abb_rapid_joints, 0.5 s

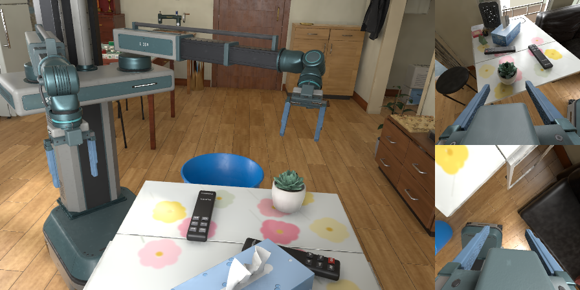R joints 11 43 77 0 -90 -11, 561 -271 818, 0 0 -100, 0 -100 0, 80. L joints 18 174 154 49 -81 -82, 835 238 900, 38 -66 -65, -86 -50 0, 80. Torso joints 567. Camera 1338 -493 1239, -69 60 -40, 65 76 3
T_ROB_R: MoveAbsJ [11.2,42.9,76.7,0.0,-90.0,-11.2], vmax, fine, tool0;
T_ROB_R: g_MoveTo 80.0;
T_ROB_L: MoveAbsJ [18.0,173.8,154.2,48.8,-80.8,-82.0], vmax, fine, tool0;
T_ROB_L: g_MoveTo 80.0;
Set_torso [567.2];

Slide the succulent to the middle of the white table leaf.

T_ROB_L: MoveAbsJ [18.2,173.4,153.8,50.0,-80.8,-82.3], vmax, fine, tool0;
Set_torso [509.4];
